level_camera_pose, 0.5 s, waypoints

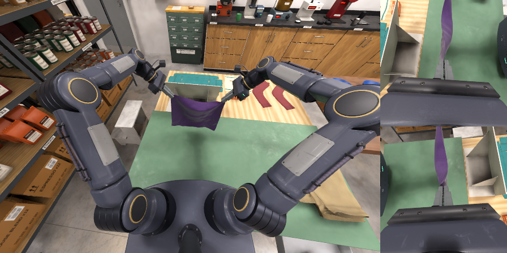R 177 460 492, -60 80 6, 10 0 99, 2. L -100 457 521, 60 80 -7, -11 0 -99, 2. Base. Head 0 55. Camera 1589, 0 82 57, 100 0 0
R544615373440580506510500599002 L475614380560580493489500401002 B500500500 E500500

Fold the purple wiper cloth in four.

R547619377437577506511501599004 L473617384563577494490500401000
